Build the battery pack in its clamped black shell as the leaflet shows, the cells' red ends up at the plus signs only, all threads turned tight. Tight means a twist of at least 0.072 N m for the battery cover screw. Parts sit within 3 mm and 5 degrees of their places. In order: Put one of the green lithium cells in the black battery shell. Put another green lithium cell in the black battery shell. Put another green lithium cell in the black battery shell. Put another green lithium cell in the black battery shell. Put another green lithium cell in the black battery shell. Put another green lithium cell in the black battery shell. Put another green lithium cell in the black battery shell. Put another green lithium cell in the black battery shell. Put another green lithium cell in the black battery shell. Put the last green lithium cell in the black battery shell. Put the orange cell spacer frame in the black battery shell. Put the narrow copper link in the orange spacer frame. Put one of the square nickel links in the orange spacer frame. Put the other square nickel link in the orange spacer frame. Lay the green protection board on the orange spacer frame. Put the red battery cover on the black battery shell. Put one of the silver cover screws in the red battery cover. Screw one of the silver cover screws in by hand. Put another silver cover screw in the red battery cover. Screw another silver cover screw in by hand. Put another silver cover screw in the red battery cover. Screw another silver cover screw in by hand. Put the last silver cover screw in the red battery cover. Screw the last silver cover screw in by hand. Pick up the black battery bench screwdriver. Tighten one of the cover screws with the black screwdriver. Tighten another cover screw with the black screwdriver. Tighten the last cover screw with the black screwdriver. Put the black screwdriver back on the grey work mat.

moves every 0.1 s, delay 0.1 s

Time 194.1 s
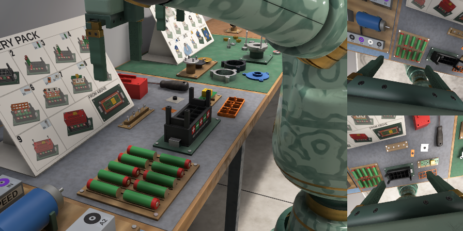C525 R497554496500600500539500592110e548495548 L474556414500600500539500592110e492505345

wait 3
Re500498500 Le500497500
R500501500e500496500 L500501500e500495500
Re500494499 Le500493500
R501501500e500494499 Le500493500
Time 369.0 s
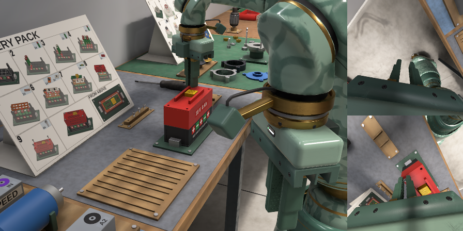C525 R511593494500600501558500419008e518539566 L530578342500600500480500598022e598542328

R500499499500561500500
R500499499500562500500e498518498
R500499500500562501500
R500499500500562501500
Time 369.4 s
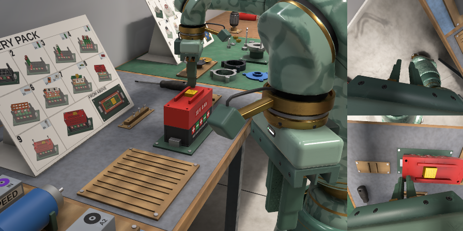C525 R511593494500600501462501407008e518547566 L530578342500600500480500598022e598543328

R500499500500562501500
R500499500500562500500
R500499500500562500500
R500499500500562500500
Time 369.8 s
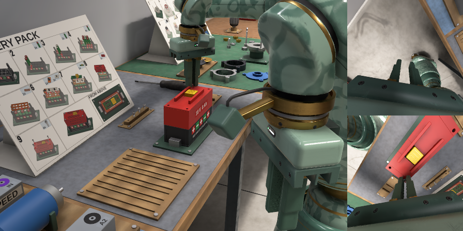C525 R510593494500600500404500472008e517554564 L530578341500600500480500598022e598543328

R500499500500561501500
R500499500500548501510
R501499500500524500507
hold
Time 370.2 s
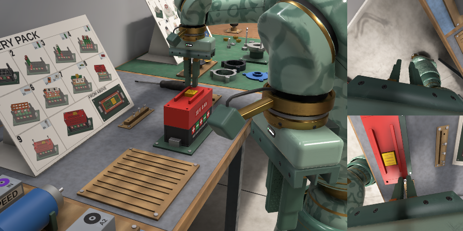C525 R510593494500600500411499546018e517559563 L530578342500600500480500598022e598543328

R501500500500500500500
R500500500500487500500
R500500500500463500500
R500499500499445500500
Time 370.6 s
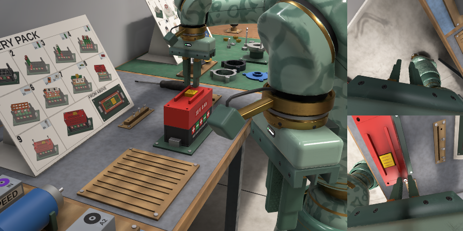C525 R510593494500600501406500535015e517557564 L530578342500600500480500598022e598543328

R501499500499439500500
R501500501500438500500
R501500501500438500500
R501499500500438500500
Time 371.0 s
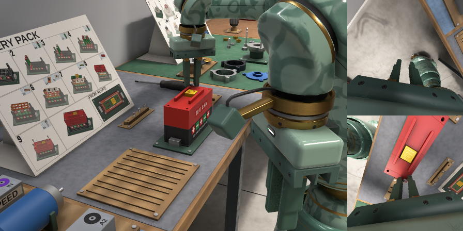C525 R510594494500600500414500450015e518550566 L530578342500600500480500598022e598543328

R500499500500438500500
R500499500500439500500
R500499500500439500500
R500499500500438500500
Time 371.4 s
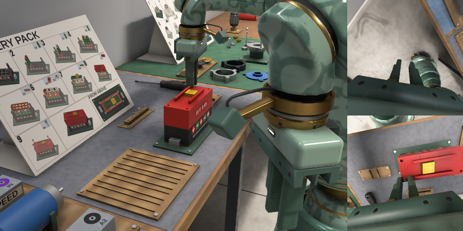C525 R510593494500600500485500401015e518543566 L530578342500600500480500598022e598543328

R501499500500438500500
R501500501500439500500
R501500501500439500500
R500499500500438499500
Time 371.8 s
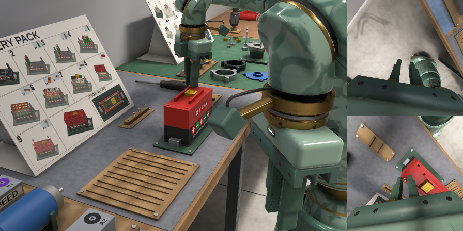C525 R511594494500600500568501426015e519538566 L530578341500600500480500598022e598543328

R500499500500438499500
R500499500500438500500
R501500500500438500500
R501500500500438500500
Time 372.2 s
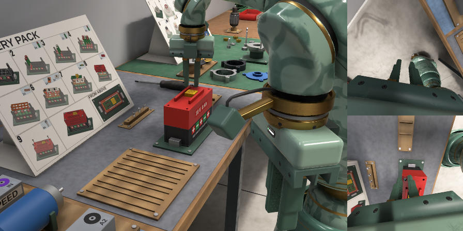C525 R511593494500600501600500508015e519533566 L530578342500600500480500598022e598543328

R500499500500439500500
R500499500500439500500
R500499500500438500500
R500500500500438500500
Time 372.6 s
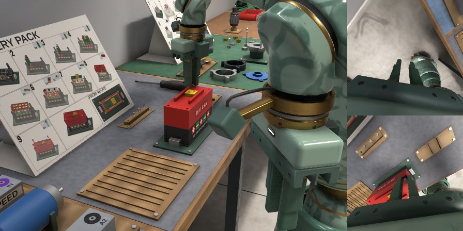C525 R511594494500600500566500576015e520529565 L530578342500600500480500598022e598543328

R501500500500438499500
R501499500500438500500
R501499501500439500500
R500499500500452500500
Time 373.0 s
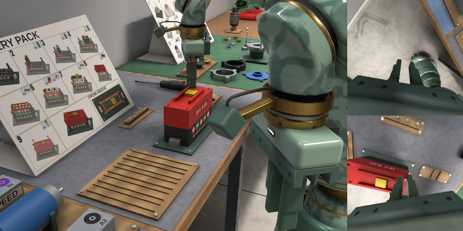C525 R511594494500600500481500598015e520526565 L530578342500600500480500598022e598543328

R500499500500475500500
hold
hold
hold
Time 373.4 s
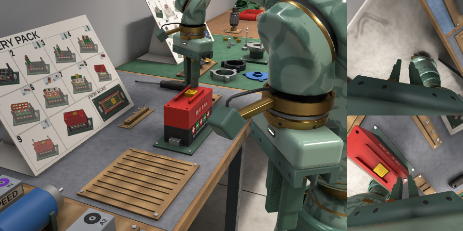C525 R511593494500600500441500581015e521524565 L530578342500600500480500598022e598543328

R500500500500501500485
hold
hold
hold
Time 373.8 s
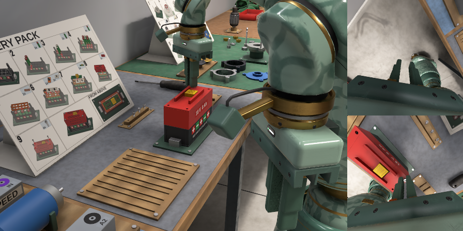C525 R510593494500600500442500581008e521524565 L530578342500600500480500598022e598543328

R501500500500513500500
R501500500500537500500
R501500500500555500500
R501500500500561500500
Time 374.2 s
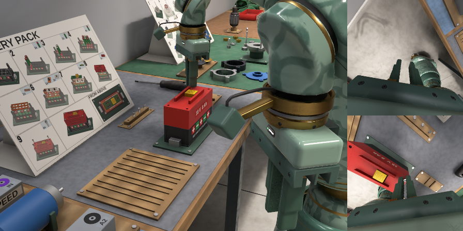C525 R510593494500600500483500599008e520526565 L530578342500600500480500598022e598543328

R501500500500561500500
R501500500500562500500
R501500499499562500500
R501500499499562500500
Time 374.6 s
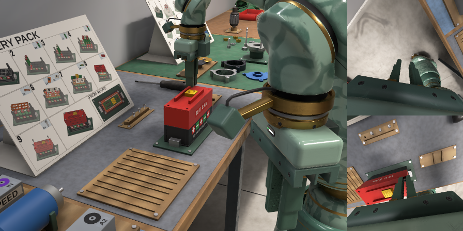C525 R510593495500600501567500575008e520530566 L530578342500600500480500598022e598543328

R501500499499561500500
R501500499500562500500
R501500499500562500500
R500500499499562500500
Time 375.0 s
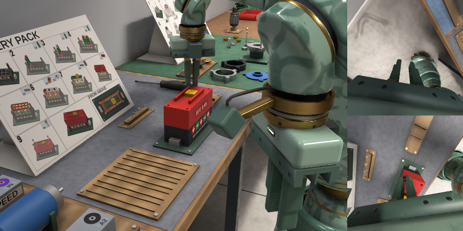C525 R511593495500600501600500495008e519534566 L530578342500600500480500598022e598543328

R500500499499561501500
R500500499500562501500
R500500499500562500500
R500500499500562500500
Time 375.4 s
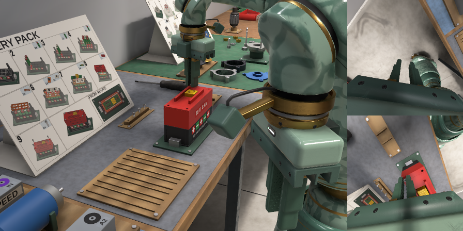C525 R511593494500600501558500419008e518539566 L530578342500600500480500598022e598543328

R499500499500562501500
R499500499500562501500
R499500499500561501500
R499499500500561501500
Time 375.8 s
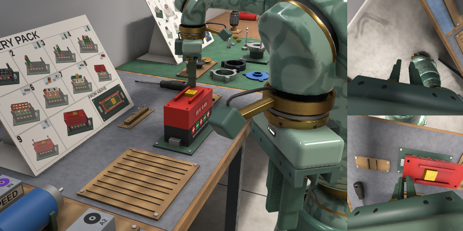C525 R511593494500600501473501404008e518545566 L530578342500600500480500598022e598543328

R499499500500562501500
R499499500500562501500
R500499500500562501500e499520496
R500499500500562501500
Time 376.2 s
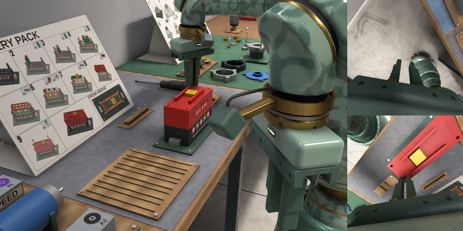C525 R511593494500600501413500451008e518549565 L530578341500600500480500598022e598543328

R500499500500562500500
R500499500499562500500
R500499500500548500510
R501499500500524500507
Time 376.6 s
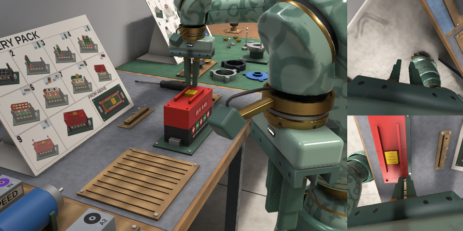C525 R510593494500600500407500536008e517557564 L530578341500600500480500598022e598543328

R501500500
hold
R501500501500486500500
R501500500500463500500
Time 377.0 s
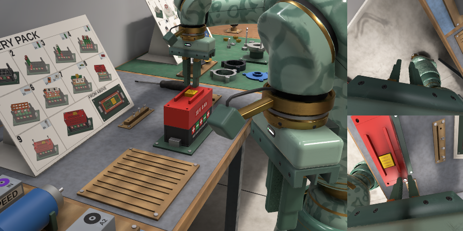C525 R510593494500600500409500541015e518558563 L530578342500600500480500598022e598543328

R500499500500445500500
R500499500500439500500
R500499501500439500500
R501500500499438500500
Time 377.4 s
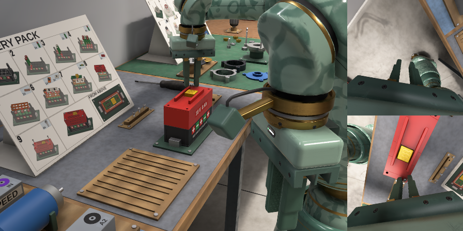C525 R510593494500600501404500470015e517553565 L530578342500600500480500598022e598543328

R501499500500438499500
R501499500500438500500
R500499500500438500500
R500500500500439500500
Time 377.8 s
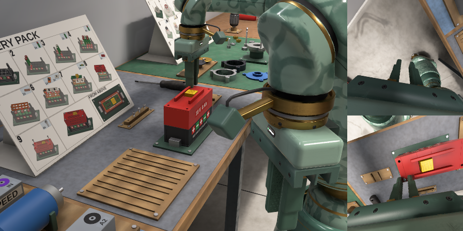C525 R511593494500600500464500407015e518546566 L530578341500600500480500598022e598543328

R500499500500439500500
R501499500499438500500
R501499501500438500500
R500500501500439500500
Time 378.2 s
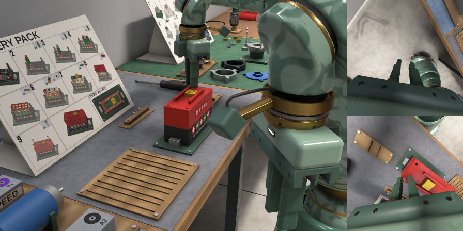C525 R511593494500600500560500420015e518539566 L530578342500600500480500598022e598543328

R500500500500439500500
R500499500500438499500
R501499500500438500500
R500499500500438500500
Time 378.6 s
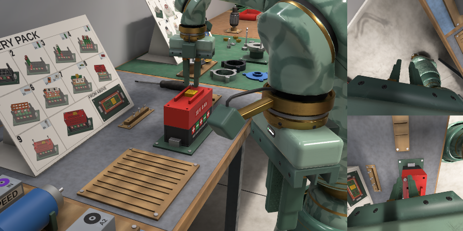C525 R511593494500600500600500496015e519534566 L530578342500600500480500598022e598543328

R501500500500438500500
R500500500500439500500
R500499500500439500500
R500499500500438500500
